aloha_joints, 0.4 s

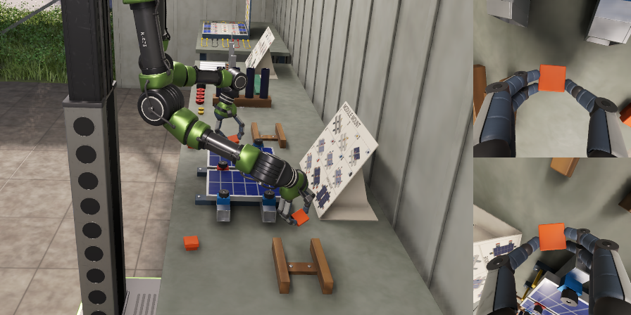R joints 24 2 73 63 -55 97, 533 -289 72, 25 23 -94, -82 -47 -33, 34, tips 0 -25 144, 12 26 146, -12 26 146. L joints 28 -9 90 -2 -107 -23, 355 334 61, 28 -10 -96, -95 -14 -26, 34, tips 0 25 144, 12 -26 146, -12 -26 146. Torso joints 837. Base. Camera 264 -1612 845, 5 91 -41, 100 -4 5
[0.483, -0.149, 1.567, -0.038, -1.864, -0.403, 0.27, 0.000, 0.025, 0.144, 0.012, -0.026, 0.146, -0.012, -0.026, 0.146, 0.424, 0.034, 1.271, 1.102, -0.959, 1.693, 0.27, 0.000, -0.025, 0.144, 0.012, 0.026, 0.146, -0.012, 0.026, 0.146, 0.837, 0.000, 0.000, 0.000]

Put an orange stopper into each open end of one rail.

[0.751, -0.021, 1.288, 0.653, -1.932, 0.095, 0.15, 0.000, 0.002, 0.136, 0.012, -0.005, 0.139, -0.012, -0.005, 0.139, 0.589, 0.098, 1.112, 1.204, -1.139, 2.008, 0.15, 0.000, -0.002, 0.135, 0.012, 0.007, 0.141, -0.012, 0.006, 0.140, 0.837, 0.000, 0.000, 0.000]
